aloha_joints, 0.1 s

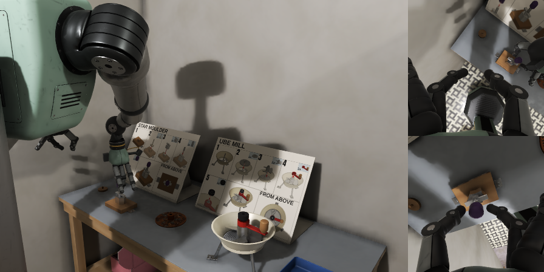R joints 57 -20 -50 20 -63 -55 -126, 565 108 104, 1 0 -100, -66 -76 0, 37, tips 0 -28 145, 23 102 129, 0 27 147, -23 100 131. L joints -9 -2 8 134 -18 -95 110, 473 272 264, 50 9 -86, 17 -98 0, 28, tips 0 24 145, 23 -103 129, 0 -22 147, -23 -102 129. Torso joints 920. Base. Camera -503 -610 621, 92 31 -25, 32 -95 0
[-0.161, -0.031, 0.139, 2.346, -0.319, -1.653, 1.912, 0.22, 0.000, 0.024, 0.145, 0.023, -0.103, 0.129, 0.000, -0.022, 0.147, -0.023, -0.102, 0.129, 0.995, -0.345, -0.871, 0.350, -1.107, -0.957, -2.192, 0.29, 0.000, -0.028, 0.145, 0.023, 0.102, 0.129, 0.000, 0.027, 0.147, -0.023, 0.100, 0.131, 0.920, 0.000, 0.000, 0.000]

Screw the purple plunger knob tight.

[-0.161, -0.031, 0.138, 2.346, -0.319, -1.653, 1.912, 0.22, 0.000, 0.023, 0.145, 0.023, -0.103, 0.129, 0.000, -0.022, 0.146, -0.023, -0.102, 0.130, 0.997, -0.347, -0.867, 0.345, -1.106, -0.960, -2.186, 0.26, 0.000, -0.025, 0.145, 0.023, 0.102, 0.130, 0.000, 0.025, 0.147, -0.023, 0.102, 0.129, 0.920, 0.000, 0.000, 0.000]
